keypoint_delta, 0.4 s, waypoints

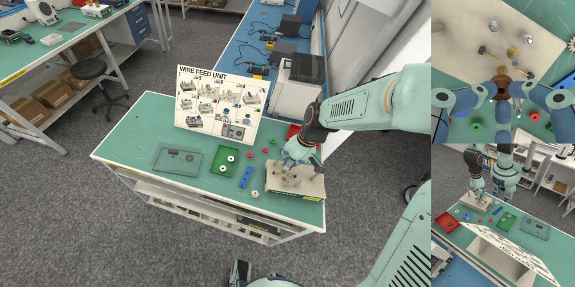R 278 581 319, -1 100 1, -98 -1 18, 15, tips 0 -16 146, 13 7 146, -13 7 146. Base. Camera 1525, 0 82 58, 100 0 0

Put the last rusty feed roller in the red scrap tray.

R500490500485500501514500496t500507497i489494493m512494493
